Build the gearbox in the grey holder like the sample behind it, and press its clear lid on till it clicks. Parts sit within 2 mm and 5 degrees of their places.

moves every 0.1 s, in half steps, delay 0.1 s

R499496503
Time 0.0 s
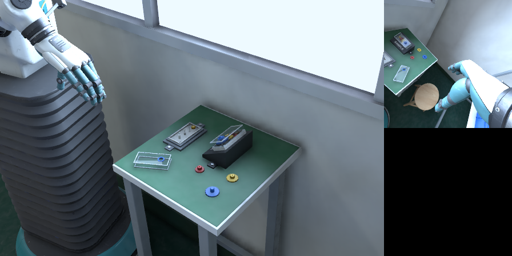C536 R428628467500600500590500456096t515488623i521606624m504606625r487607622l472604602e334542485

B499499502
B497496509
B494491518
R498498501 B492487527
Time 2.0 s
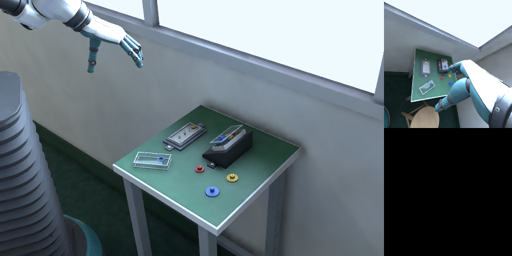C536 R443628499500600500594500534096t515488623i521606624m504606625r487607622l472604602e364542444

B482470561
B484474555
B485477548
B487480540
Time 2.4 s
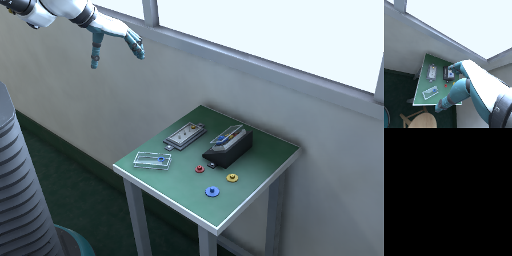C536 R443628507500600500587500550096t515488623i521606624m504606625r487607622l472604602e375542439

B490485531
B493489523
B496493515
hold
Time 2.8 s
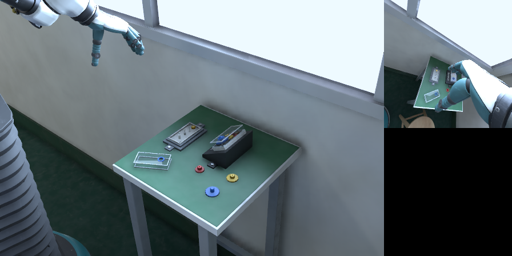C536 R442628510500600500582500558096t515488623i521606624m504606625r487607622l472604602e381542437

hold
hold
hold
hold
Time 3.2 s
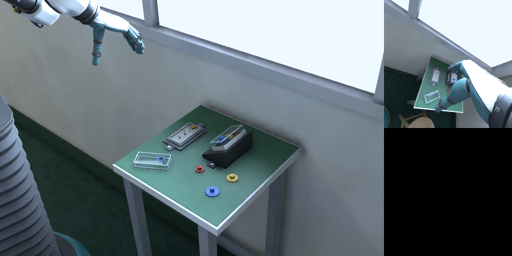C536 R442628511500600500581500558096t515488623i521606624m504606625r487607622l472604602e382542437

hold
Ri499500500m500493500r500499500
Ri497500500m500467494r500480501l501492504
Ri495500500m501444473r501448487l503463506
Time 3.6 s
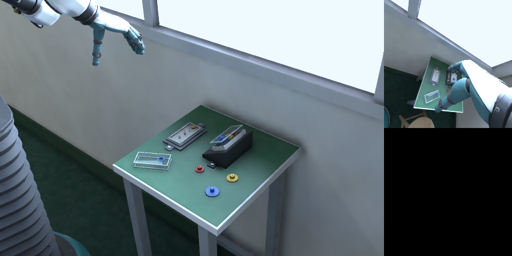C536 R443628511500600500582500558096t515488623i521606624m504602625r487606622l472604602e382542436

Ri495500500m502449457r502437457l507439486
Rm501472460r502458447l506446460
Rr502486460l505473455
Rm501498492r501499487l501496473
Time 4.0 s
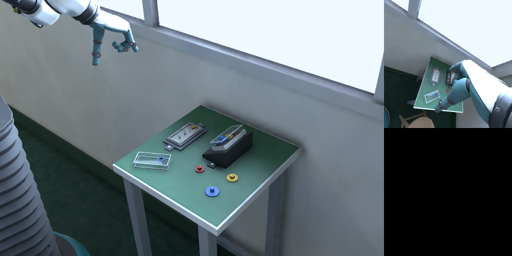C536 R443628511500600500582500558072t515488623i515605624m506545582r489540576l479539579e382542436

Rm501499495r500500498l500500491
Rr500500498
Rm500500497l500500498
R499496503
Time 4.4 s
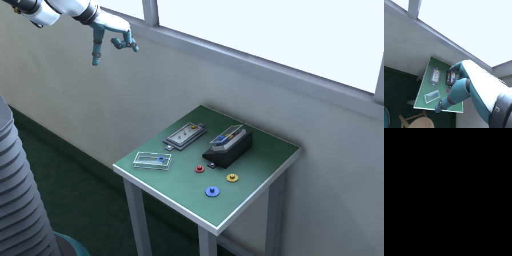C536 R443628511500600500582500558072t515488623i515605624m507543575r490540568l479538563e382542436

R503494501502500499500r500500498l500500498
R506492499503500496500r500500499l500500498
R510490497503498496500
R512490498503498496500
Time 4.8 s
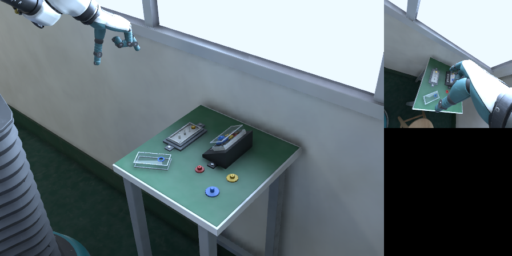C536 R444628511501600501581498558072t515488623i515605624m506543574r490540566l479539560e383544434

R515488499504500495500
R517486498506500494500
R522484495506500494500
R526484493507500492500
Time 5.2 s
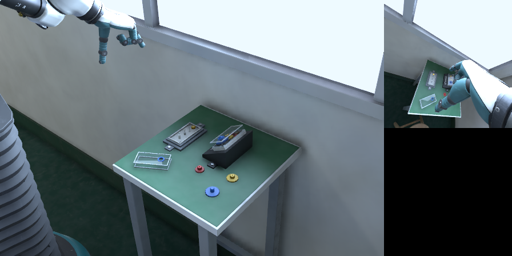C536 R448626510504600505581494558072t515488623i515605624m506543574r490540566l478539560e386548429

R527486492507500492500
R531486490507502492500
R533486486509502491500
R535486485509504491500
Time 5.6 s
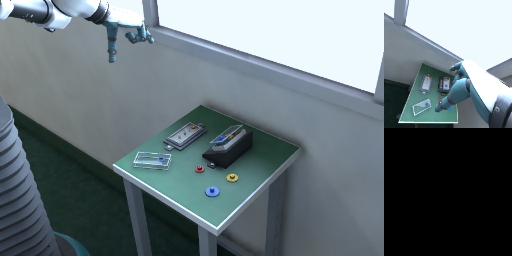C536 R455623508510599510581486557072t515488623i515605624m506543574r490540566l478539560e389555422

R538486482510504490500
R540488478509506488500
R542494477510508490500
R545496473509508491500
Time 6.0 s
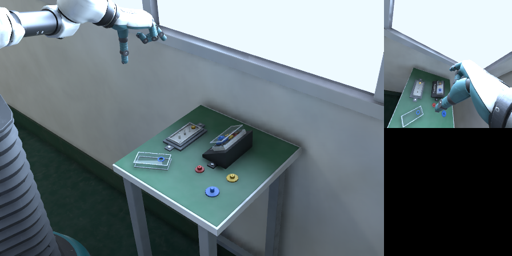C536 R464621503518597517581476553072t515488623i515605624m506543574r490540566l478539560e394568413

R544500472509510491500
R545504471510512490500
R546510468510512490500
R547516465510514492500
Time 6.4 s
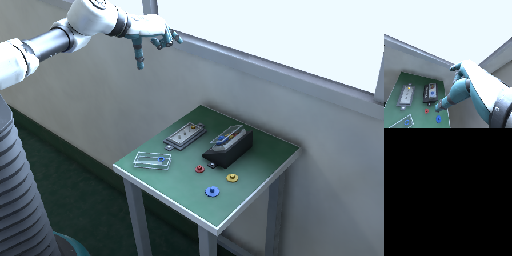C536 R474622497526594522583467544072t515488623i515605624m506543574r490540566l478539560e398585406

R544522464509516495500
R543528465509518495500
R541534466507518496500
R537542468508518498500
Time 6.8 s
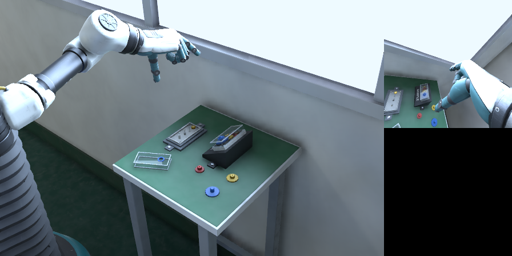C536 R484628489532591525586461532072t515488623i515605624m506543574r490540566l478539560e401606403

R533548468506520499500e504618516
R529556473505520502500e500612525
R524560478505520504500e496600530
R520564482505520504500
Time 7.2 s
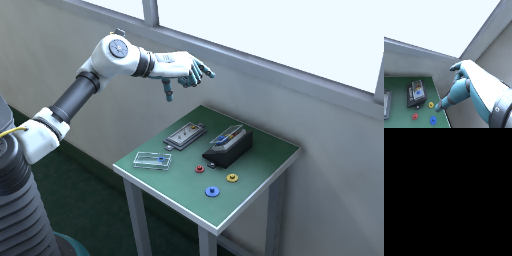C536 R492639482535590525590460518072t515488623i515605624m506543574r490540566l478539560e402629406

R516570487504520507500
R511574492505520509500
R504572495503520510500
R501572497501518511500
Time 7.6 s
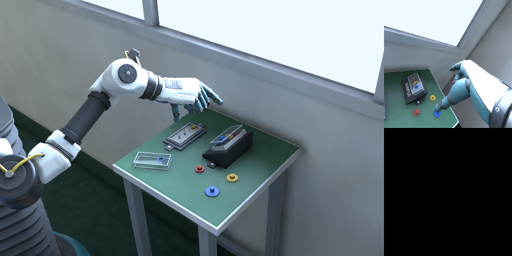C536 R495655479533591524594465502072t515488623i515605624m506543574r490540566l478539560e401650416

R498572501500520512500
R497564504500522512500
R497560506499524510500
R495554507497524511500
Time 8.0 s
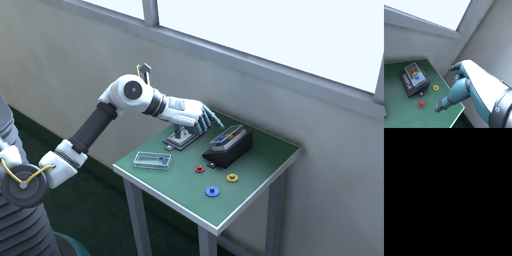C536 R495670479528594519596474488072t515488623i515605624m506543574r490540566l478539560e398666429

R493548508495524512500
R491540512495526512500
R489532513495526512500
R486526517495524512500
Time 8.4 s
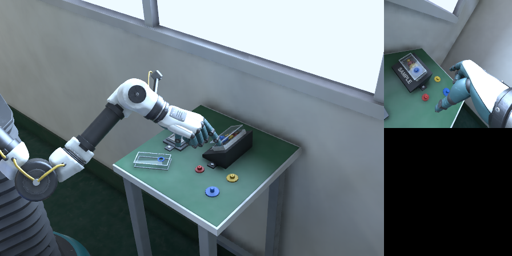C536 R494681480523597512594481471072t515488623i515605624m506543574r490540566l478539560e396675445

R484520520493522513500
R483516523493522513500
R481510524494520510500
R479506525494518510500
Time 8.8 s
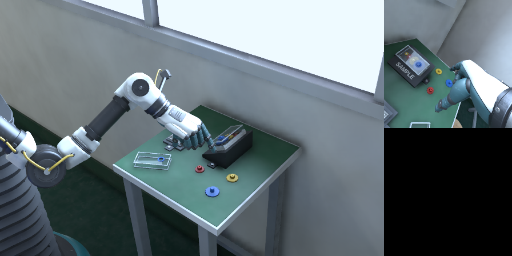C536 R490686484515599505589489456072t515488623i515605624m506543574r490540566l478539560e396678461

R479502525493516508500
R480500527495514507500
R481498524495512507500
R482496521497510506500
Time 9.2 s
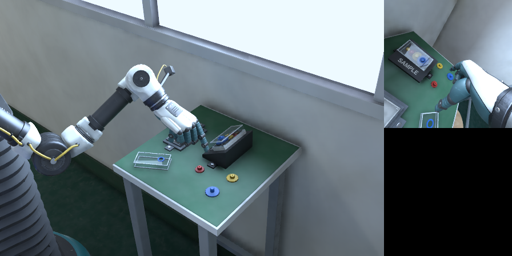C536 R486687489509600499584492447072t515488623i515605624m506543574r490540566l478539560e396679473

R485494518496506505500
R489494513497504504500
R490496510499504503500
R495496507
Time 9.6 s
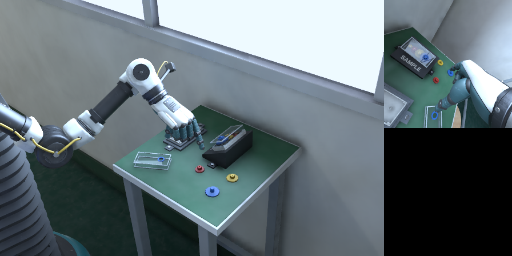C536 R484687493505600497582494443072t515488623i515605624m506543574r490540566l478539560e396678480

R497496504
hold
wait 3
R496492500
hold
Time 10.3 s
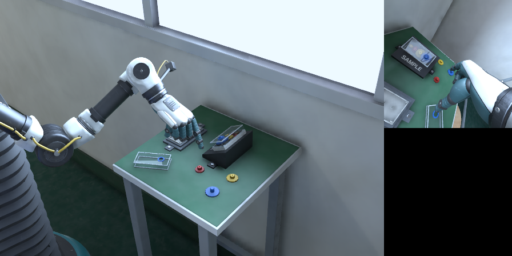C536 R484687493505600497581494442072t515488623i515605624m506543574r490540566l478539560e395678481

R496494500
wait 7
Rt500501501i500498501
R502504499t500512501i500483499
R505512497
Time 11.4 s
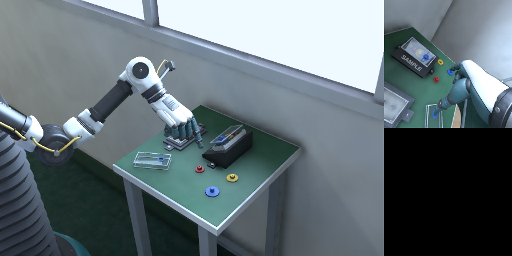C536 R483687493505600497581494442072t515488623i515605624m506543574r490540566l478539560e395678481

R508518493t500513501i500487495
R510520492i501487483
R511524492t500504498i501489485
R513526491t500506493i501490489
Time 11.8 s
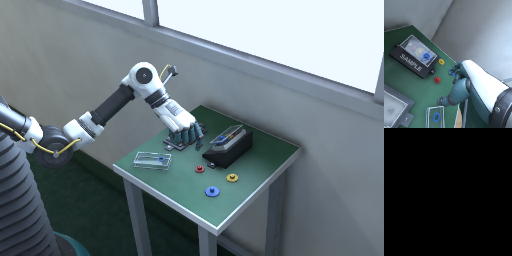C536 R485691492505600497581494442046t515502625i515584618m506543574r490540566l478539560e395678479

R515528490t500510485i501491497
R516528491498500501500t500511484i501488500
R516526491t501510488i501495500
R514524492t501510494i500495500
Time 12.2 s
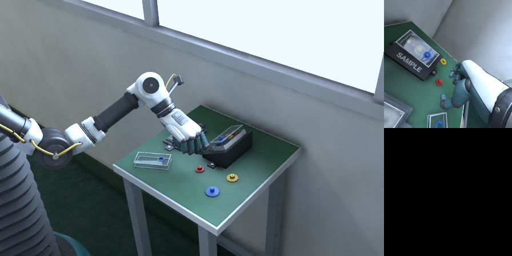C536 R489698490504600496581494442028t516514612i517569608m506543574r490540566l478539560e396678477

R511522492t501510498i500497500
R510518492t501511499
R509516495t500501499i501496498m500500499r500500499l500500499
R507514496t501500500i500499500m500500501r499500500l501500500
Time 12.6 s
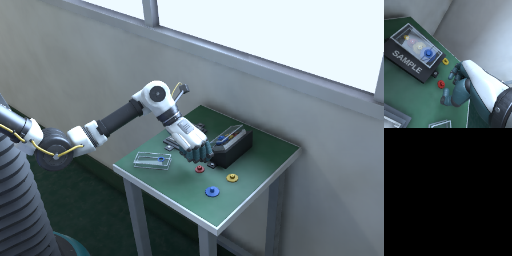C536 R492703488504600496581494442013t517526606i517565608m506543574r490540566l478539560e397677476

R505512497t501500500m500500501r499500500
R504508498t501503501m500500501r500500501
R502504499t500502500i500499500r501500500
Rt500506498i501494497m500500498r500500498l500501498
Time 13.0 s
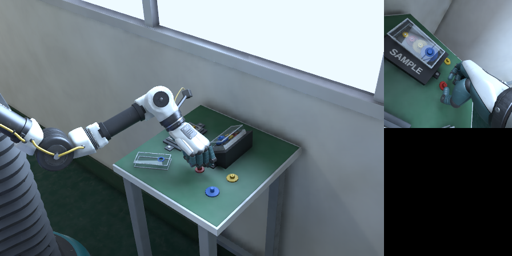C536 R494707487504600496581494442011t518527606i518564608m506543575r490540566l479539560e397677476

Rt500502500i500501500m500501500r500500499l500501500
Rr500500501
R496496500m500500501r500500501l500500501
R496500500i500501500
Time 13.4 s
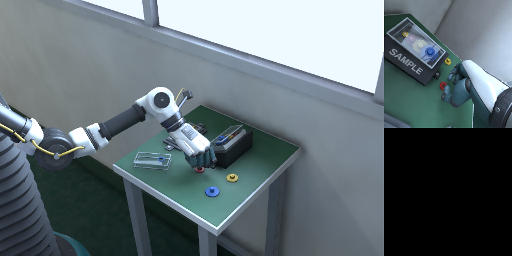C536 R494707487505600496581494442008t518530606i518563607m506544574r490540565l479540559e397677476

R493506499501500497500
R493510499
R496512500
R498508501
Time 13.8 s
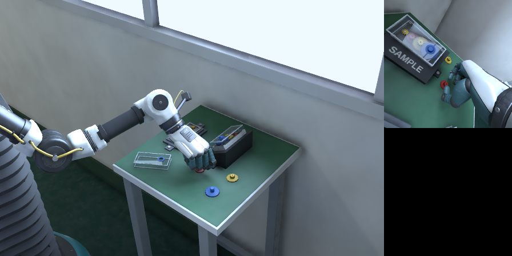C536 R493709487506600496581493442009t518530607i518564607m506543574r490540566l478539560e396678475

R498506501
hold
hold
hold
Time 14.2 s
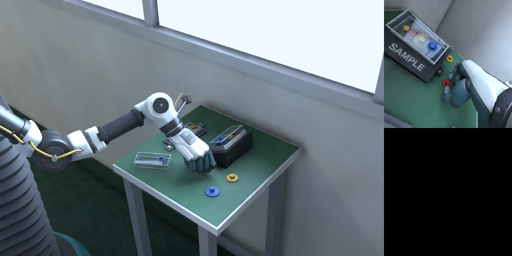C536 R494711487506600496581493442009t518530607i518564607m506543574r490540566l478539560e396678475

Rt500505500i500495501
hold
hold
Ri501494500
Rt500501500i501494500
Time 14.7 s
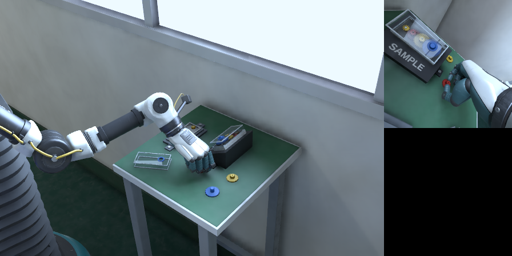C536 R494711487506600496581493442002t518534607i518560609m506543574r490540566l478539560e396678475

Rt500498500i500499499
Rt500500498i500498497m500500499r500500499l500500499
Rt501504497i501497497m500500497r500500497l500500497
Rt501506496i501495497l501500497
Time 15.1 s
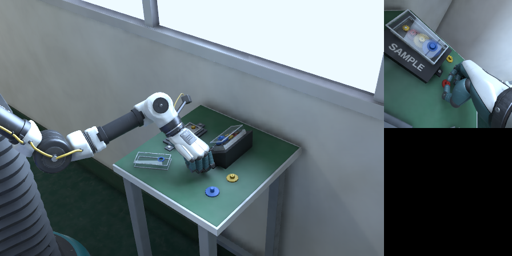C536 R494711487506600496581493442002t518533607i518557608m506543574r490540566l478539559e396678475

Rt501505498i501496498m500500497r500500497
Rt501505498i501495498m500500497r500500497l501501498
Rt500505498m500500497l501501498
Rm500500497r500500497l500500498
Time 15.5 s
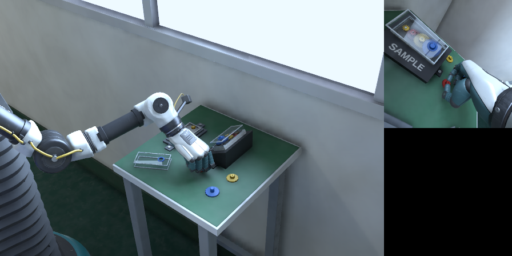C536 R494711487506600496581493442000t518535605i519557607m506543570r490540562l479540556e396678475

Rt500506498i500494498m500500497r500500497l500500498
hold
R496486505m500500497r500501497l500501498
R494470510
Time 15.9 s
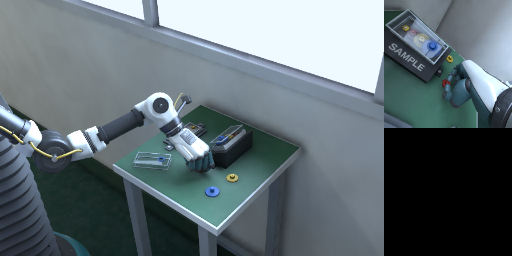C536 R494711487506600496581493442000t517535606i518556608m507543567r490540559l479540554e396678475

R488458532
R481458561i501494497m500501498r500501499l500501498
R475464584
R475468596
